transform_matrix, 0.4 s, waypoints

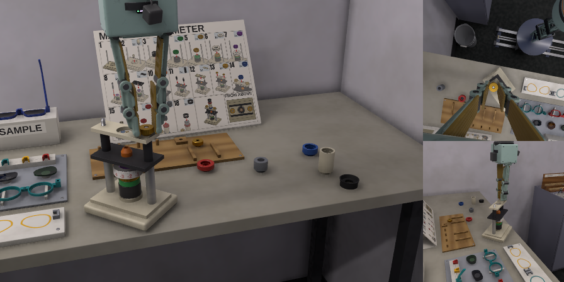R 664 263 203, 0 0 -100, -91 41 0, 26. Base. Camera 194 -435 547, 61 67 -42, 74 -67 -1
matrix: -0.411 -0.912 -0.001 0.664 -0.912 0.411 -0.001 0.263 0.001 0.001 -1.000 0.203; gripper: 0.026
base: 0.000 0.000 0.000

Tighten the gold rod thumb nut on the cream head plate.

matrix: -0.894 -0.449 -0.001 0.663 -0.449 0.894 0.001 0.263 0.000 0.001 -1.000 0.200; gripper: 0.000
